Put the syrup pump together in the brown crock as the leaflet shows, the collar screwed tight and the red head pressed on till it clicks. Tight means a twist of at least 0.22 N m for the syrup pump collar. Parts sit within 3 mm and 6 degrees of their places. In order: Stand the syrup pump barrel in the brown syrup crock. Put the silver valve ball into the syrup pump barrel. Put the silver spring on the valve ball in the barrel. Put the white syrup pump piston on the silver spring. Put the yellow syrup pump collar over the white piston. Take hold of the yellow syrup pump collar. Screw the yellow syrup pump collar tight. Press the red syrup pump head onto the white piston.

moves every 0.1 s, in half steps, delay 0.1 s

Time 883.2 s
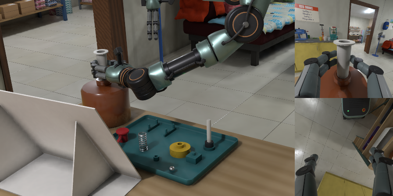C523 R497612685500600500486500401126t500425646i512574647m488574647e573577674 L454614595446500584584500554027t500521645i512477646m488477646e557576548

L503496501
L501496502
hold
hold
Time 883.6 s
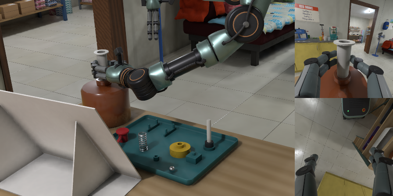C523 R497612685500600500486500401126t500425646i512574647m488574647e573577674 L454614595446500584584500554027t500521645i512477646m488477646e557576548

hold
hold
L504496500
L504498500
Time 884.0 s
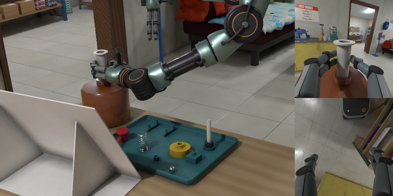C523 R497612685500600500486500401126t500425646i512574647m488574647e573577674 L454614595446500584584500554027t500521645i512477646m488477646e557576548

L504500500
L503504501
L503506501
L504508503
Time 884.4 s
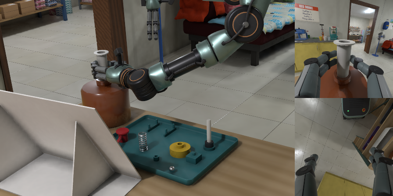C523 R497612685500600500486500401126t500425646i512574647m488574647e573577674 L454614595446500584584500554027t500521645i512477646m488477646e557576548

L503508501
L503508501
L503510501
L503510501
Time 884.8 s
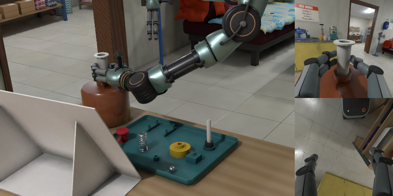C523 R497612685500600500486500401126t500425646i512574647m488574647e573577674 L455617595446500584584500554027t500521645i512477646m488477646e555576549

L503508501
L503508501
L503506501t500490496i500509497m500509497
Lt500499500i500501500m500501500
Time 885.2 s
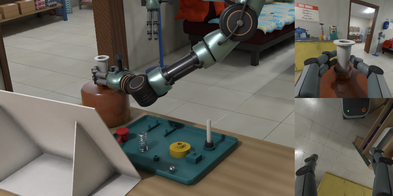C523 R497612685500600500486500401126t500425646i512574647m488574647e573577674 L454619595446500584584500554027t500522645i512477646m488477646e553575549

Lt500501500i500499500m500499500
Lt500502500i500497500m500498500
Lt500503500i500497500m500497500
Lt500508500i500493500m500493500
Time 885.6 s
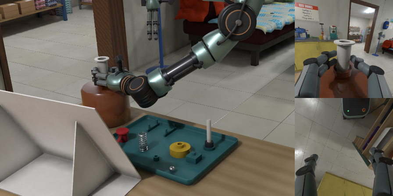C523 R497612685500600500486500401126t500425646i512574647m488574647e573577674 L454619595446500584584500554032t500524646i512475647m488475647e553575549

Lt500514500i500488500m500487500
Lm500490500
Li500494500
hold
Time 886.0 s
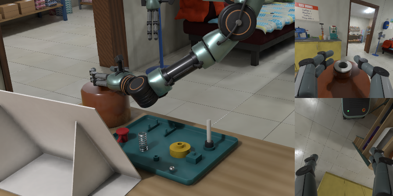C523 R497612685500600500486500401126t500425646i512574647m488574647e573577674 L454619595446500584584500554054t500536646i512465647m488465647e553575549

hold
hold
L506490495
L510480488
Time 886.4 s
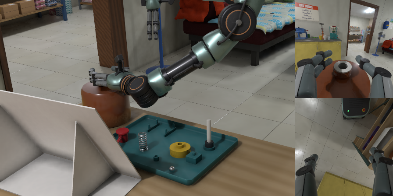C523 R497612685500600500486500401126t500425646i512574647m488574647e573577674 L454619595446500584584500554058t500538646i512463647m488463647e553575549

L516470479498502501500
L523468469492506502500t500496500i500504500m500504500
L536484445476512505500t500488500i500512500m500512500
L546506420460520508500t500488500i500512500m500512500
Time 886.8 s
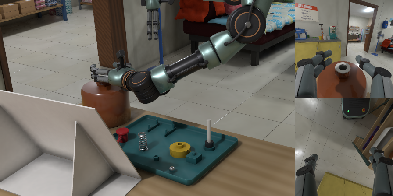C523 R497612685500600500486500401126t500425646i512574647m488574647e573577674 L457615591447502585585502553057t500538646i512464647m488464647e559576544

L552526401448528507500t500495500i500504500m500504500
L551536400444530505500t500493498i500505499m500505499
L553538399442532504500t500496500i500504500m500504500
L557536397437534504500t500494499i500505499m500505499
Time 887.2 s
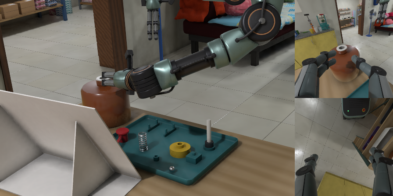C523 R498612685500600500486500401126t500425646i512574647m488574647e573577674 L467620572462530587592521533037t500527646i512473647m488473647e563573529

L558532396436534502500t500488497i500510498m500510498
L560530395436534502500t500498500i500502500m500502500
L560530395438532501500t500503501i500499501m500499501
L558530396440530500500
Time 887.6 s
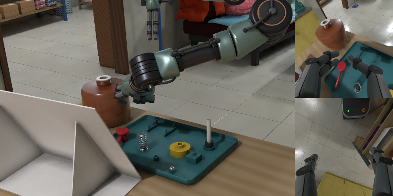C523 R497612685500600500486500401126t500425646i512574647m488574647e573577674 L481629547482570569595530494021t500518644i512481646m488481646e568565514

L558530396440530500500
L557530401442532499500
L558530405444532498500
L555526411445530498500
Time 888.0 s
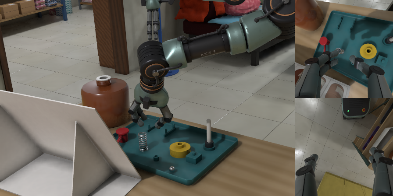C523 R497612685500600500486500401126t500425646i512574647m488574647e573577674 L491636526493591541591523465028t500523645i512478647m488478647e572561508

L548526421450526498500
L537524435457522499500
L527526456470516499500
L514524478484508499500
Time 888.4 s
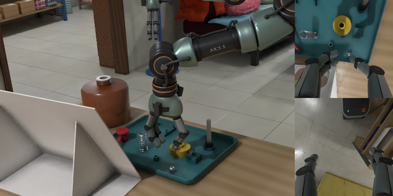C523 R497612685500600500486500401126t500425646i512574647m488574647e573577674 L502643507499600505581503441028t500523645i512478647m488478647e578560506

L507514492493504499500
hold
L503498501
hold
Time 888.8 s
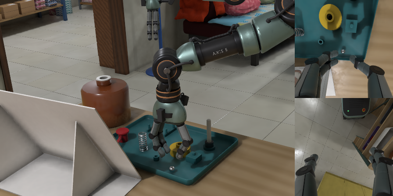C523 R497612685500600500486500401126t500425646i512574647m488574647e573577674 L503646505500600500579500439028t500523645i512478647m488478647e579561507

L501500502
L502514504
L502530504
L504540503
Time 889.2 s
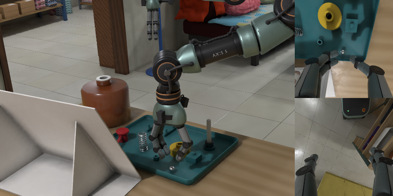C523 R497612685500600500486500401126t500425646i512574647m488574647e573577674 L503649505500600500579500439028t500523645i512478647m488478647e578563510

L501540502
L503532501
L503520501t500496500i500504500m500504500
L503510501t500495500i500505500m500505500
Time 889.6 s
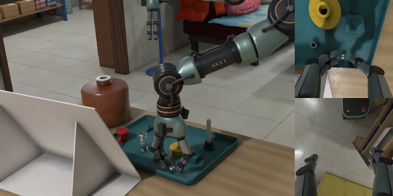C523 R497612685500600500486500401126t500425646i512574647m488574647e573577674 L503656505500600500579500439026t500522645i512479647m488479647e576566514

Li500505500m500505500
Lt500495500i500505500m500505500
Lt500495500i500505500m500505500
Li500505500m500505500
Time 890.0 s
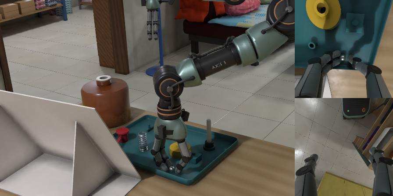C523 R497612685500600500486500401126t500425646i512574647m488574647e573577674 L503657505500600500579500439016t500517645i512484647m488484647e576567514

Lt500495500i500505500m500505500
Lt500496500i500505500m500505500
Lt500501500i500501500m500506500
Lt500497499i500503499m500502499
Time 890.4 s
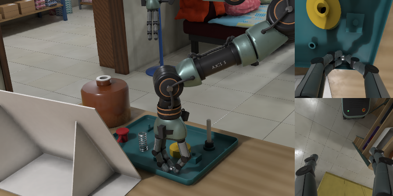C523 R497612685500600500486500401126t500425646i512574647m488574647e573577674 L503657505500600500579500439008t500513646i512488647m488489647e576567514

Lt500493497i500506498m500504498
Lt500489496i500507497m500505497
Lt500492497i500506498m500505498
Lt500492497i500507497m500505498
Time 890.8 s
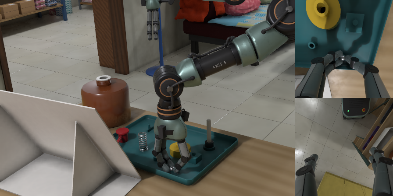C523 R497612685500600500486500401126t500425646i512574647m488574647e573577674 L503657505500600500579500439006t500512645i512489647m488490647e576567514

hold
Lt500492497m500506498
L502498504
Lt500491496
hold
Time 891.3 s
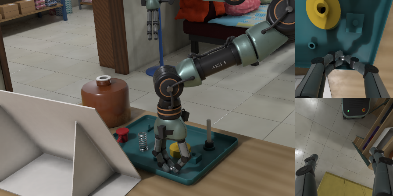C523 R497612685500600500486500401126t500425646i512574647m488574647e573577674 L503657505500600500579500439005t500512645i512490647m488490647e576567514

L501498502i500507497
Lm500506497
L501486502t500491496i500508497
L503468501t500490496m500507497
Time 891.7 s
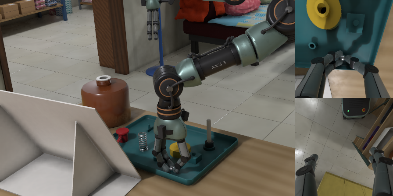C523 R497612685500600500486500401126t500425646i512574647m488574647e573577674 L503657505500600500579500439005t500512645i512489647m488490646e575567514

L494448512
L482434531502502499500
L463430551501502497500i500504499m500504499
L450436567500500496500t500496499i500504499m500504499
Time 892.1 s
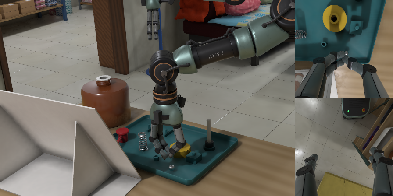C523 R498612685500600500486500401126t500425646i512574647m488574647e573577674 L500646509500600500579500439000t500505642i512495645m488495644e577564511

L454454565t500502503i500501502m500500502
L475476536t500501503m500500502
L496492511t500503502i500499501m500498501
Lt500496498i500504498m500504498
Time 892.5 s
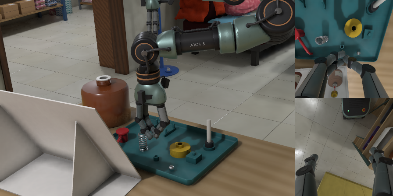C523 R497612686500600500486500401126t500425646i512574647m488574647e573577674 L492639519502600500579498439000t500506645i512495647m488495647e570567517

Lt500492496i500507497m500507497
R503498501 L508500494t500496497i500503498m500503498
L514504484t500507500i500492500m500493500
L529510468499500503500t500516501i500483501m500484501
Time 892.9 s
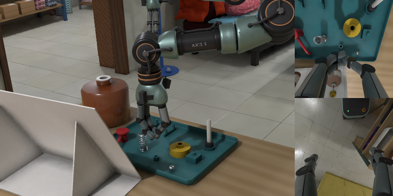C523 R497612685500600500486500401126t500425646i512574647m488574647e573577674 L494639517502600500579499439000t500506644i512496645m488495645e571567515

L540516454t500517502i500482501m500483502
L544516450i500488501
L538514459501498502500
L527516473m500497500
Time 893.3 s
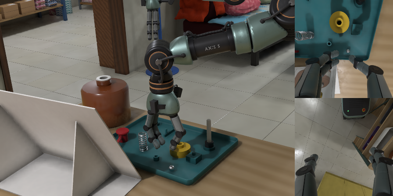C523 R497612685500600500486500401126t500425646i512574647m488574647e573577674 L501643508501600500579500439026t500522646i512479647m488479647e578562508

L514518491
L504514500
hold
hold
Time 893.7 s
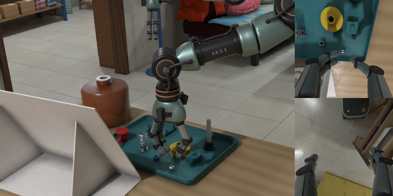C523 R497612685500600500486500401126t500425646i512574647m488574647e573577674 L503646506501600500580500439028t500523646i512479647m488478647e578562508

hold
hold
hold
L501514502
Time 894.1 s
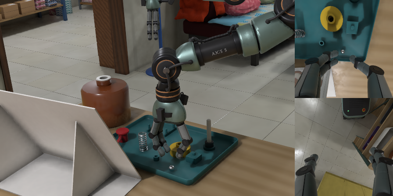C523 R497612685500600500486500401126t500425646i512574647m488574647e573577674 L503646506500600500580500439028t500523646i512479647m488478647e578562508

L501530502
L502542504
L501540502
L503534501
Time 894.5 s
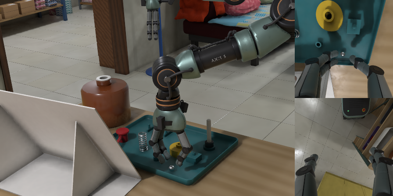C523 R497612685500600500486500401126t500425646i512574647m488574647e573577674 L503654506501600501580500440028t500523646i512479647m488478647e576566513

L503520501t500495500i500504500m500505500
L503510501i500505500
L501500502498502501500t500495500i500505500m500505500
Lt500495500i500505500m500506500
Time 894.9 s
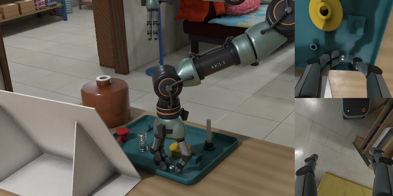C523 R497612685500600500486500401126t500425646i512574647m488574647e573577674 L503657506500600500580500439020t500519646i512482647m488482647e575567515

Lt500495500i500505500m500506500
Lt500495500i500505500m500506500
Lt500495500i500506500m500506500
L503498501t500497500i500506500m500506500
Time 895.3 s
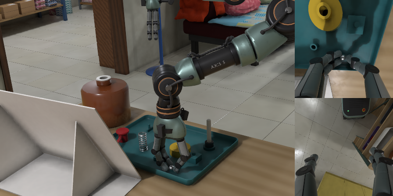C523 R497612685500600500486500401126t500425646i512574647m488574647e573577674 L503657506500600500579500439009t500513646i512487647m488488647e575567515

Lt500498499i500502499m500501499
Lt500494497i500504498m500503498
Lt500490496i500507497m500506497
Lt500488495i500509496m500508497
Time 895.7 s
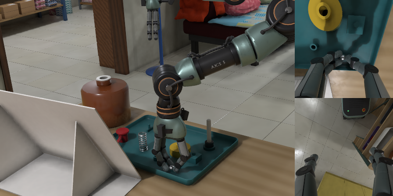C523 R497612685500600500486500401126t500425646i512574647m488574647e573577674 L503657506500600500579500439006t500512646i512488647m488490647e575567515

hold
L503494501i500510496
L504478503
L500458504
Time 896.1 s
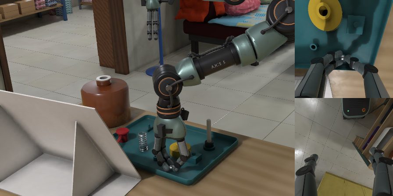C523 R497612685500600500486500401126t500425646i512574647m488574647e573577674 L503656506500600500579500439004t500511645i512489647m488491646e576567515

L487440520
L470430539502500499500
L455432558501500497500
L443438570501500497500
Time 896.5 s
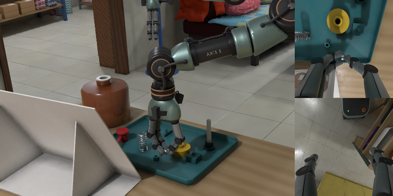C523 R498612685500600500486500401126t500425646i512574647m488574647e573577674 L499644511501600500579500439004t500511645i512489647m488491646e576565512

L438448579501500497500
L439452581501500497500
L444458583501500497500
L448460585502500499500
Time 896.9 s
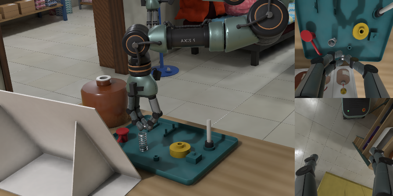C523 R497612685500600500486500401126t500425646i512574647m488574647e573577674 L485634527503600501579499439004t500511645i512489647m488491646e565569522

L450462589502498499500
L451462591
L452458592503500501500
L455456591
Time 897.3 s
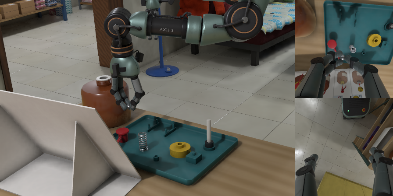C523 R497612685500600500486500401126t500425646i512574647m488574647e573577674 L475626546503600502580499439004t500511645i512489647m488491646e554572538

L457454590
L458454592
L459456593
L460462595498498501500
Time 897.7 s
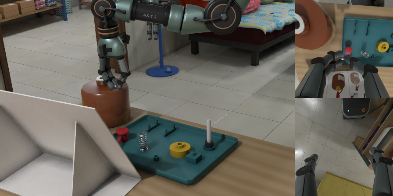C523 R497612685500600500486500401126t500425646i512574647m488574647e573577674 L465617565503600503579500439004t500511645i512489647m488491646e543571553

L463470598
L466476599497500504500
L470488594497502504500
L477498585497502504500
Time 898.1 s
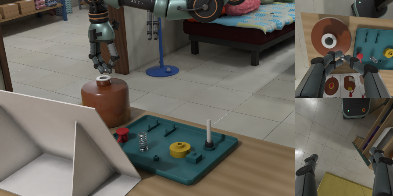C523 R497612685500600500486500401126t500425646i512574647m488574647e573577674 L457612585502600501580499440004t500511645i512489647m488491646e535565570

L488510557497502504500
L495516531
L500512509
hold
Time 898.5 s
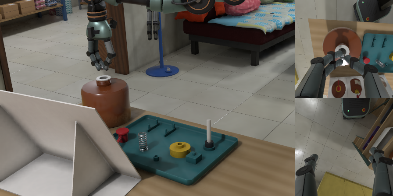C523 R497612686500600500486500401126t500425646i512574647m488574647e573577674 L454614596501600500579499439004t500511645i512489647m488491646e532560579

hold
hold
hold
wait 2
L504498498
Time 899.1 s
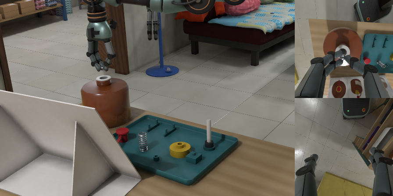C523 R497612685500600500486500401126t500425646i512574647m488574647e573577674 L454615595500600500579500439004t500511645i512489647m488491646e532560579

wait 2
L502498499
hold
L502502499
L502510499
L500516500
L500518500
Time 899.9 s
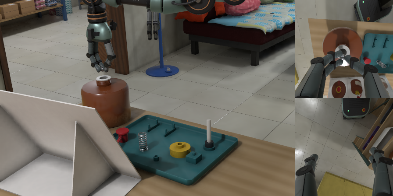C523 R497612686500600500486500401126t500425646i512574647m488574647e573577674 L454616595500600500579500439004t500511645i512489647m488491646e532560579

L502516499
L504514500i500511495m500505498
L504508500t500495498i500506498m500503499
Lt500499500i500500501m500501500
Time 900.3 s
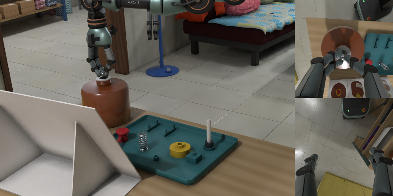C523 R497612685500600500486500401126t500425646i512574647m488574647e573577674 L454620595500600500579499439004t500511645i512489647m488491646e532560578

L502498499t500502500i500498500m500498500
Lt500503500i500497500m500497500
Lt500504499i500496499m500496499
Lt500506500i500494500m500492500
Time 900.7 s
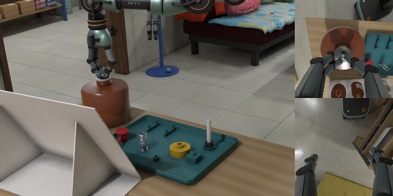C523 R497612685500600500486500401126t500425646i512574647m488574647e573577674 L454620595500600500579500439009t500514646i512486647m488489646e532560578

hold
Li500497500
Lt500502500
Lt500501500i500500499
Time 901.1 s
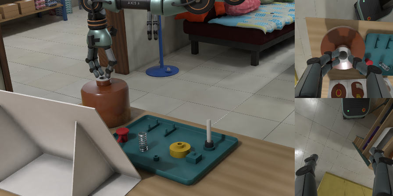C523 R497612685500600500486500401126t500425646i512574647m488574647e573577674 L453620595500600500579500439020t500519646i512481647m488482646e532560578

L505484496t500508500i500493500m500492500
L505464493i500493500
L511454468503498501500
L520458430505498502500
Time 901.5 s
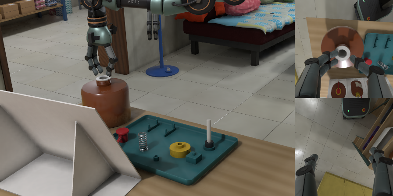C523 R497612685500600500486500401126t500425646i512574647m488574647e573577674 L454617595500600500579500439032t500525646i512477647m488477647e532560578

L532480402505498502500
L541510396
L549534399503500501500
L552548406
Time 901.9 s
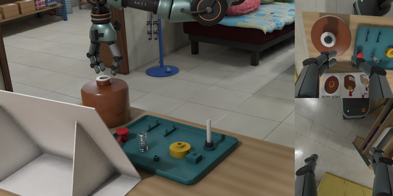C523 R497612685500600500486500401126t500425646i512574647m488574647e573577674 L459613578499600503580503440036t500527646i512474647m488474647e538568566

L553550412
L554548414
L558546409499500503500
L560540409
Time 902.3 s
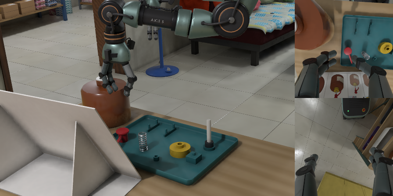C523 R497612685500600500486500401126t500425646i512574647m488574647e573577674 L470624559499600504580503440036t500527646i512474647m488474647e550573549

L560538413499500503500
L554538423499500503500
L540538445
L524534471
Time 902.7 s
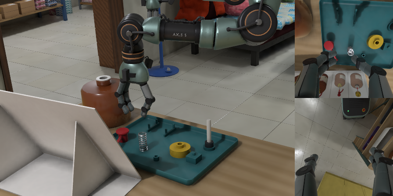C523 R497612685500600500486500401126t500425646i512574647m488574647e573577674 L481632541496600503580505440036t500527646i512474647m488474647e563574532

L510524488
hold
L503498501
hold
